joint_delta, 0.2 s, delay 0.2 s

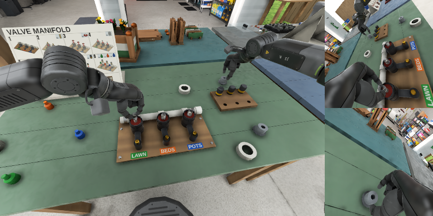R joints 114 47 -118 62 -87 46 -156, 684 -409 56, 1 0 -100, 99 -11 1, 28, tips 15 17 124, 15 76 126, 6 44 74, -10 40 66, -22 40 59. L joints 101 45 -80 123 85 -65 24, 414 55 106, 0 0 -100, -54 84 0, 5, tips 15 -33 124, 16 -60 125, 7 -45 63, -10 -43 55, -22 -42 50. Torso joints 207. Base. Head -6 41. Camera 141 -9 440, 66 -7 -75, -10 -100 1

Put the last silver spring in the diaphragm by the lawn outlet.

R502500499504498500504499t500500500i500500500m500500500r500500500l500500500 L500500500502495501502495t501491497i501509497m500501501r500500500l500500500 B500500500
